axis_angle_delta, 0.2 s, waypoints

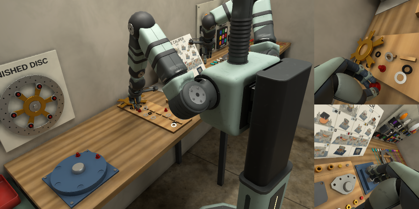R 454 -301 1068, 0 1 -100, 62 -79 -1, 81, tips 13 -10 103, 18 89 104, 3 90 105, -11 90 102. L 515 137 923, 0 1 -100, -96 27 1, 6, tips 13 -29 104, 20 -47 105, 5 -47 105, -8 -35 51. Base. Camera -392 672 1511, 71 -51 -49, -62 -78 -8

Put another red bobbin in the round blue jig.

right position: 0.0 0.0 0.0
left position: -1.2 5.0 0.0; rotation: 0.06 -0.04 1.00 6.5; gripper: 0.0; thumb: 0.1 -0.3 -0.1; index: -0.1 0.1 0.0; middle: 0.0 0.1 -0.1; ring: 0.0 0.0 0.0
base: 0.0 0.0 0.0
